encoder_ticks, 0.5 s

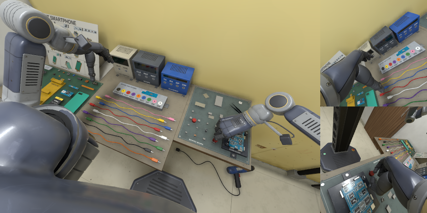R joints 51 79 -100 90 118 -77 -90, 383 -148 33, -2 3 -100, -55 83 3, 4, tips 18 33 107, 18 61 108, 6 43 74, -10 41 66, -21 39 59. L joints 85 69 -46 114 73 -102 12, 390 392 236, 0 0 -100, -100 0 0, 96, tips 15 12 123, 21 -106 124, 4 -106 125, -13 -107 122, -28 -104 102. Torso joints 523. Base. Camera 99 27 570, 52 21 -83, 37 -93 0
2626,2942,906,3073,3392,1169,1018,4,18,33,107,18,61,108,6,43,74,-10,41,66,-21,39,59,3015,2831,1528,3340,2884,888,2181,96,15,12,123,21,-106,124,4,-106,125,-13,-107,122,-28,-104,102,523,0,0,2048

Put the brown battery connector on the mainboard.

2271,2946,927,2925,3385,988,784,4,18,33,107,18,61,108,6,43,74,-10,41,66,-21,39,59,3017,2828,1528,3343,2883,888,2181,96,15,12,123,21,-106,124,4,-106,125,-13,-107,122,-28,-104,102,524,0,0,2048
